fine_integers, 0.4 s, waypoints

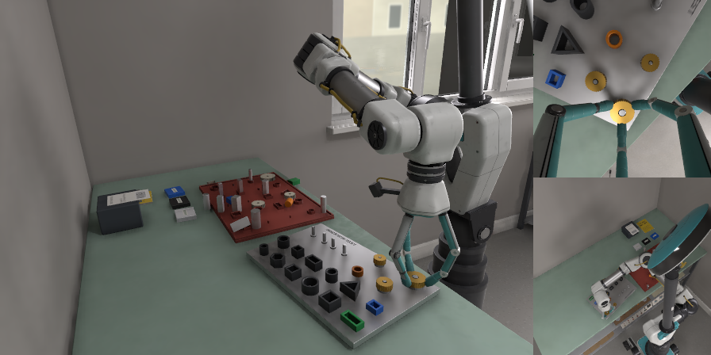R 377 238 873, -1 1 -100, -98 -22 0, 30, tips 0 -21 199, 19 11 199, -19 10 199. Base. Camera 806 703 1301, -28 -90 -34, -95 31 -5
37670,23751,87270,-24493,19653,137,3013,0,-2144,19878,1865,1131,19882,-1855,1015,19930,0,0,0

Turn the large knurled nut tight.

37675,23692,87285,-21984,22450,102,1523,0,-495,19379,-136,-70,19082,244,-388,19130,2,16,2
